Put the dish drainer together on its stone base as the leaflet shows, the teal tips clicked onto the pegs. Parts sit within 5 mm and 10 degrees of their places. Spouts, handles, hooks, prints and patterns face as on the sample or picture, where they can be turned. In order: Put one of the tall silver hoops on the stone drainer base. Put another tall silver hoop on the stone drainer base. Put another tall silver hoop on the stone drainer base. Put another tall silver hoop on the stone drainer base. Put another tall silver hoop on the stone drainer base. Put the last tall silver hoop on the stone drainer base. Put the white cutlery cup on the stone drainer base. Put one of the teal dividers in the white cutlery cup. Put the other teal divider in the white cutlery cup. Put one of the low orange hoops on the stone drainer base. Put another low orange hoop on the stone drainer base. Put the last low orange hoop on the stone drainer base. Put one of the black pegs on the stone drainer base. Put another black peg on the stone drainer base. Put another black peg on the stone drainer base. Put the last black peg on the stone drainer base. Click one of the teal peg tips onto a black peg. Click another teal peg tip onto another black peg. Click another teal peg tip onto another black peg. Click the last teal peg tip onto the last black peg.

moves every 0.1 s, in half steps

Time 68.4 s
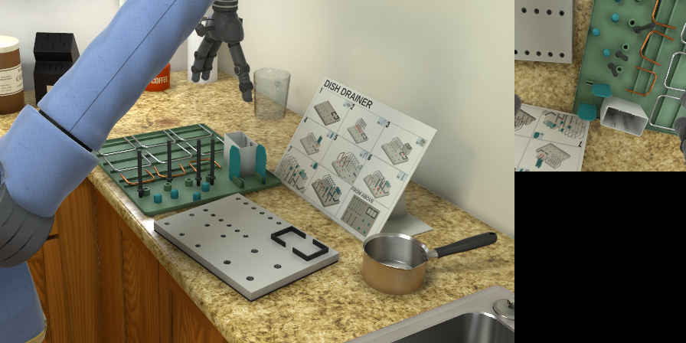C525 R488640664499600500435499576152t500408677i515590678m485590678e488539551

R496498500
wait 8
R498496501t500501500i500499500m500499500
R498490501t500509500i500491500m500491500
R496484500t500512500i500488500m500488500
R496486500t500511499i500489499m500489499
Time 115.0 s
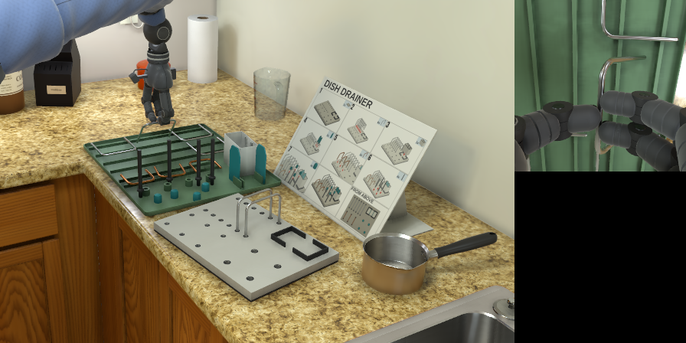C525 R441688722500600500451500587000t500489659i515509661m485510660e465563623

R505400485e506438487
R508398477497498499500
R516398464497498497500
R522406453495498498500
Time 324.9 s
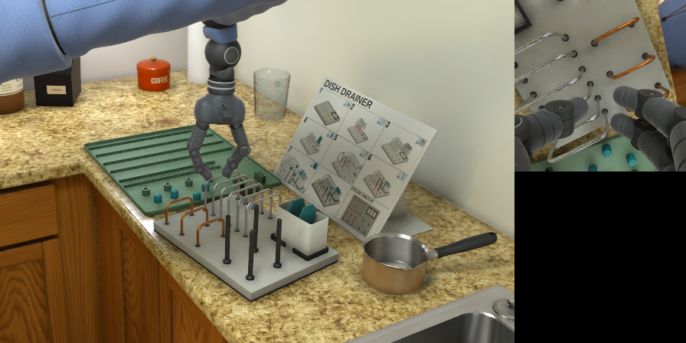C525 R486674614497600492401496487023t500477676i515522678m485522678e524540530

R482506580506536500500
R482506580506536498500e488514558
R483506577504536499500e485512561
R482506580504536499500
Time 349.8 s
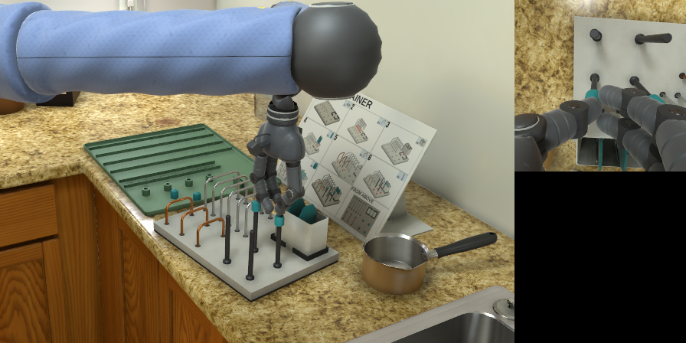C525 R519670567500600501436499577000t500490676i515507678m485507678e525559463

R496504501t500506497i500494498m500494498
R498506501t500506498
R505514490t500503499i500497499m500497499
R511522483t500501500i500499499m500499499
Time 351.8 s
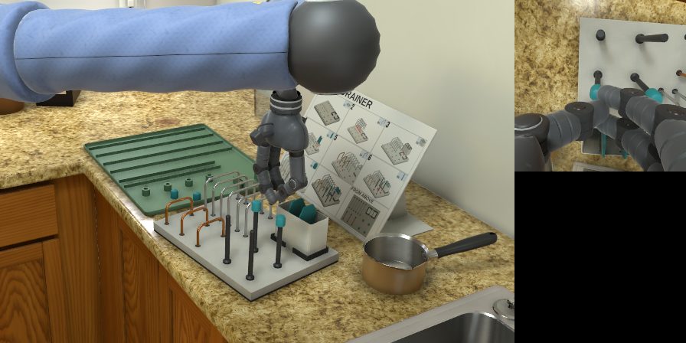C525 R520663566500600501435499576000t500497673i515506678m485506678e524557460

R483466517498492501500t500493502i500501499m500501499e504490516
R473472530498488501500t500485503i500510500m500510500e507484529
R462484547500484500500t500480503i500516500m500516500e509476546
R452496559500480500500t500485503i500514501e512476564
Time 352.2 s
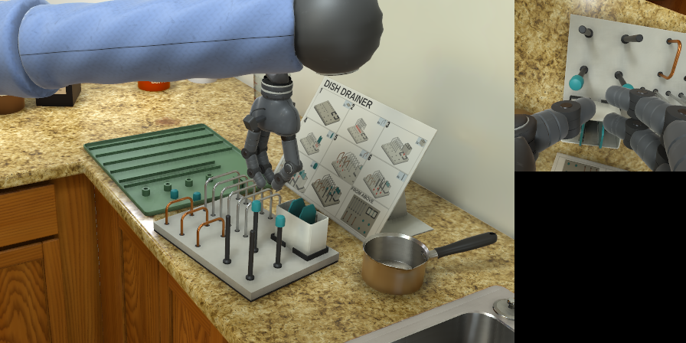C525 R515659574499600500428499570014t500481676i515517678m485517678e525553467

R444508571500474500500t500492501e514476580
R438516578501470502500i500503500e513480589
R434520584501470502500t500499500e512482596
R434520584501470502500e509486600
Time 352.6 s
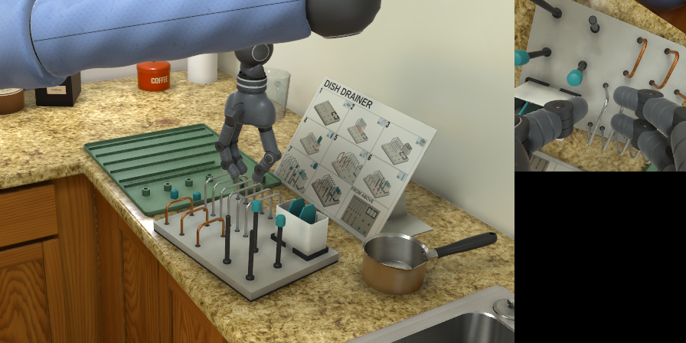C525 R504662588499600500417499555024t500476676i515522678m485522678e528547488

R432520584503468501500e504490604
R434520584503468501500e500494601
R434520584503468501500e496498605
R434520584501468502500e493504608
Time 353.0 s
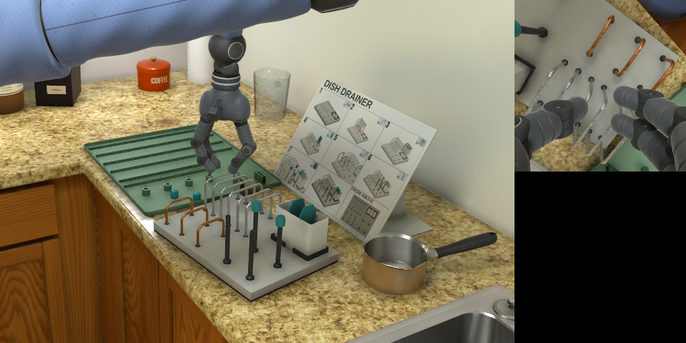C525 R489668609498600500405498531024t500476676i515522678m485522678e528544513

R433520586503468501500e489504605
R432522584503470501500e484502603
R434520585503470501500
R434522584501468502500
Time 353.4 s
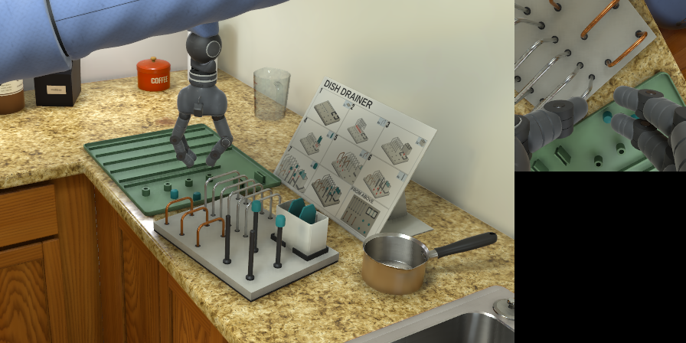C525 R475673627498600499400498509024t500476676i515522678m485522678e524544537

R436526583501470502500
R439534575503472501500e472520593
R446546566503474501500e471526586
R457558555503478501500e475534574
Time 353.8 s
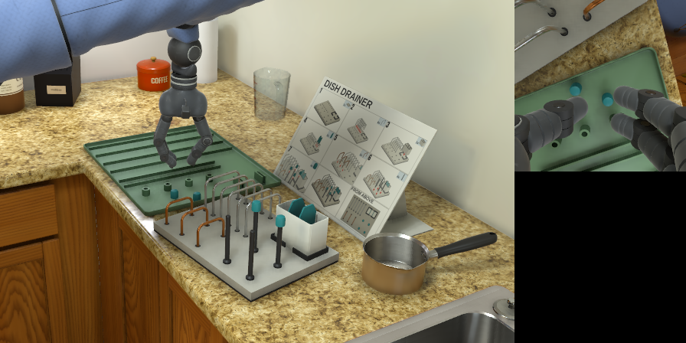C525 R463682643497600499401496489024t500476676i515522678m485522678e517547559

R468564540503486501500
R476564526503490501500
R486556514502494499500
R492546507
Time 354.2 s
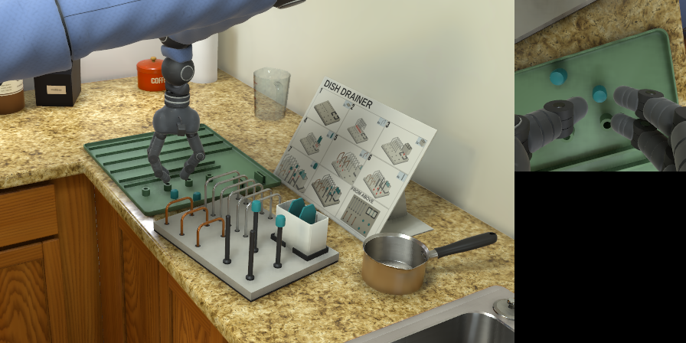C525 R459695648496600499402496482024t500476676i515522678m485522678e514556569

R495530504
R496514500
R497504499
hold
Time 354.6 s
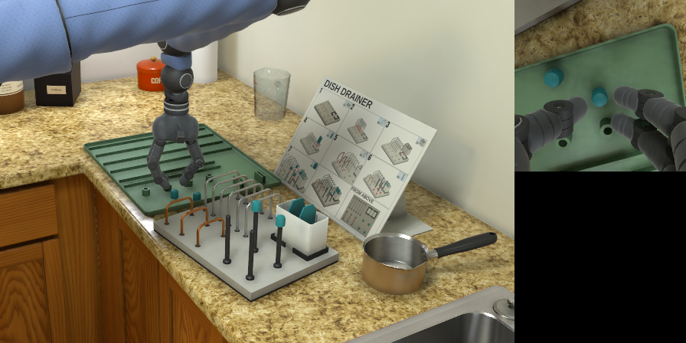C525 R459699649496600499402496482024t500476676i515522678m485522678e514559570

hold
R497498499
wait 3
R497498497
hold
hold
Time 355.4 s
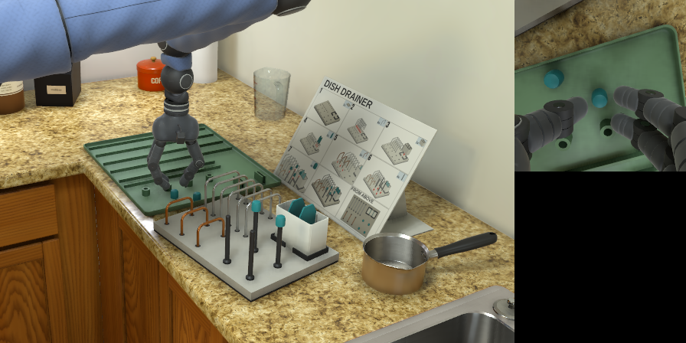C525 R459699648497600499402496482024t500476676i515522678m485522678e514559570

hold
R498500501500506500500
R500504500500512500500
R499506498500516500500
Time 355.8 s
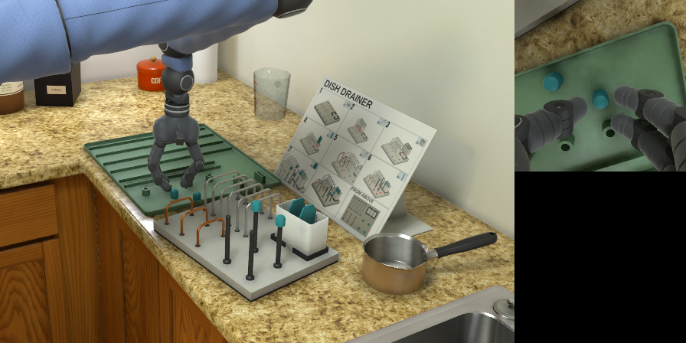C525 R459700648496600500401496486024t500476676i515522678m485522678e514560570

R499508498500518500500e502512499
R498516501500514500500e500514504
R496522501500508500500
R496522500
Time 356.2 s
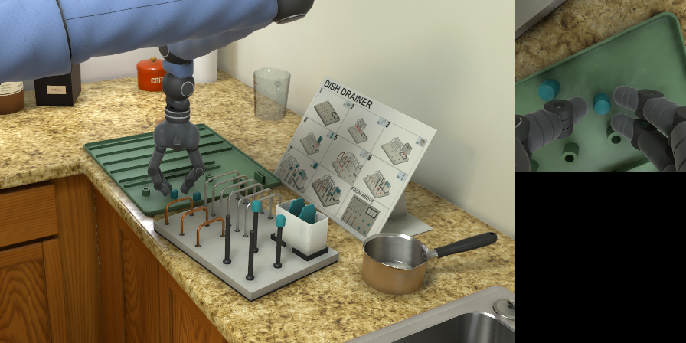C525 R459704648496600500400496496024t500476676i515522678m485522678e514563570

R497516499
hold
R497500499
Rt500504500i500496500m500496500
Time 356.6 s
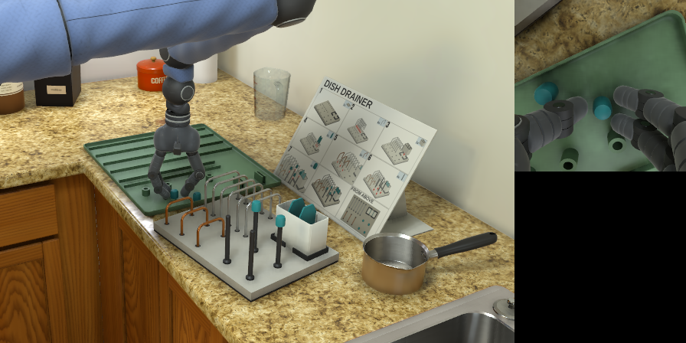C525 R459706648496600500400496496023t500476676i515522678m485522678e514564571

Ri500495500m500495500
Rt500505500m500495500
Rt500504500i500495500m500495500
Rt500504500i500495500m500495500
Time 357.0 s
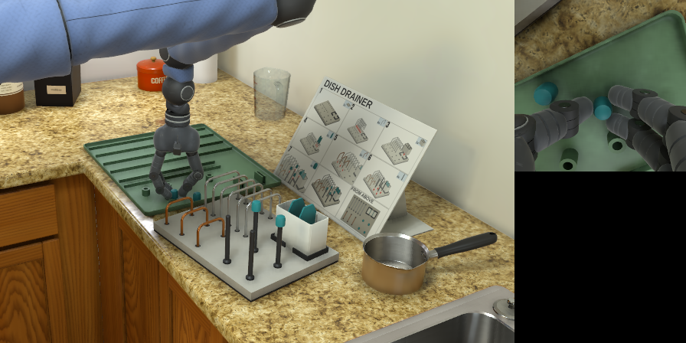C525 R459706648496600500400496496012t500482677i515516678m485517678e514564571

Rt500502500i500495500m500499500
Rt500499500i500495500
Ri500495500
Rt500501500i500499500m500498500
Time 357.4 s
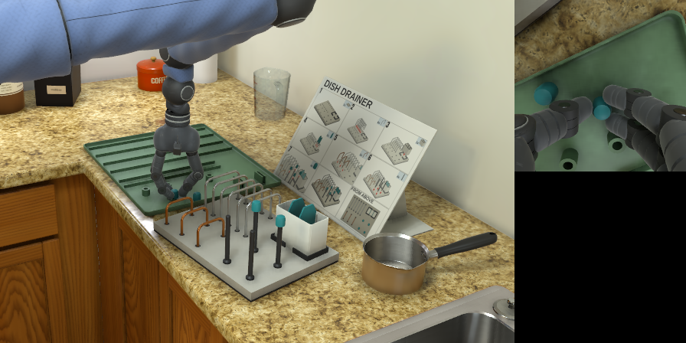C525 R459706648496600500400496496011t500481677i515511678m485516678e514564571

Rt500505498i500499499m500496499
Rt500508497i500498498m500495498
hold
Rt500506498i500497499m500495498
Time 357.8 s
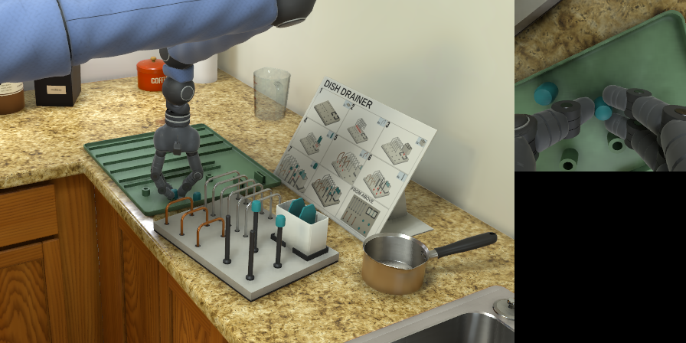C525 R459706648496600500400496496008t500483676i515512677m485516678e514564571

Rt500505499
hold
hold
hold
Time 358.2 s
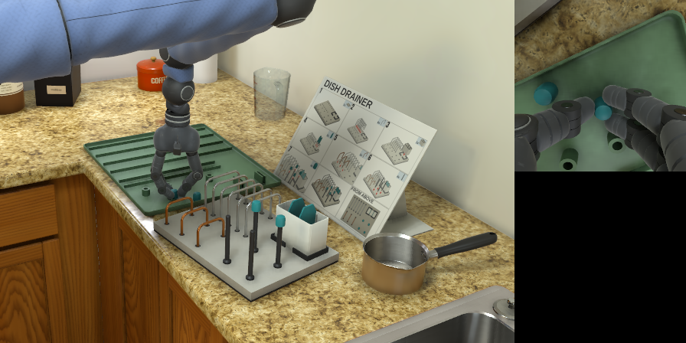C525 R459706648496600500400496496008t500483677i515511678m485516678e514564571

R497488499
R497478499
R499460496500502500500
R501444491
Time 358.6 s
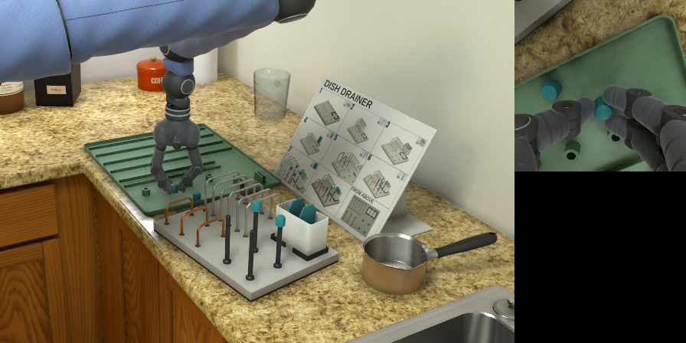C525 R460700648496600500400496497008t500483677i515511678m485516678e515562569

R507428480500504500500e510456466
R513420467500508500500
R522420453500514500500
R529428437500518500500t500506498i500496499m500493498
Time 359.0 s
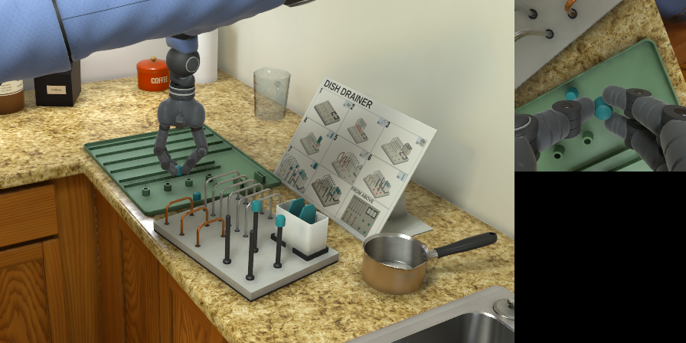C525 R464684640496600501400496504008t500483677i515511678m485516678e518552558

R539442423498522501500t500507497i500496498e530472407
R543454412498524501500m500493497e529480399
R546464409498524501500e530492390
R547472405498526501500i500497499m500492497e527498382
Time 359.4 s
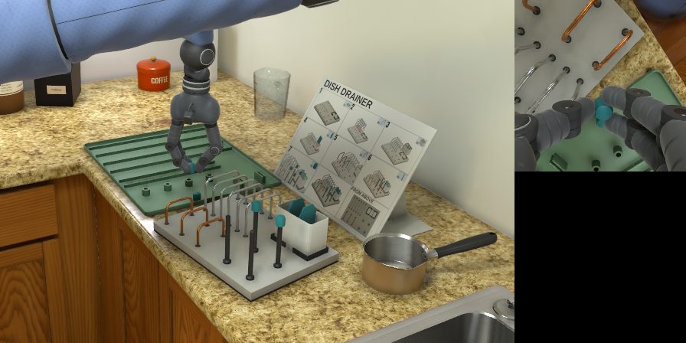C525 R474675621496600502402495521007t500484676i515510677m485516678e525548536

R548474402498528501500e523500377
R548474402497526499500e520502374
R547472405497526499500e515510374
R549474404497526499500e508512372
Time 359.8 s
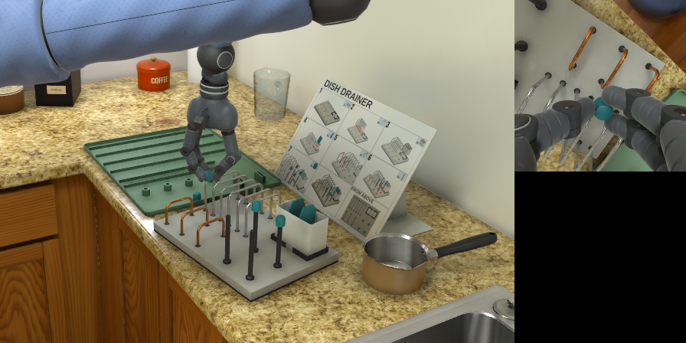C525 R484670601496600502409495541007t500484676i515511677m485516678e529548510

R549474404498528501500e501516371
R548474402498528501500e495520367
R546474403499526498500e490524369
R546474403497526499500e485530368
